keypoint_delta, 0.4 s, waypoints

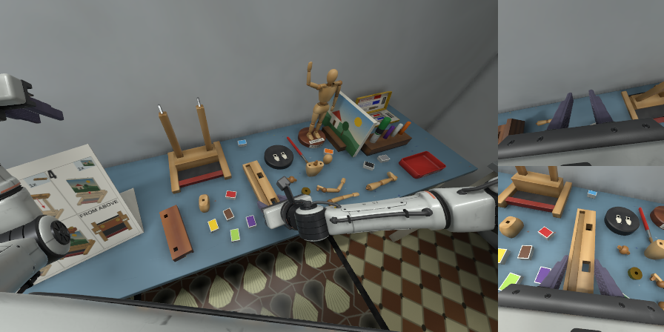R 70 578 314, -23 77 60, 93 0 36, 61. L -515 299 405, -20 77 60, 96 3 28, 40. Base. Camera 607, 0 78 63, 100 0 0

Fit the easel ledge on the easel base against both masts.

R500461501510499503491500496 L501501499498498502498498501 B500500500
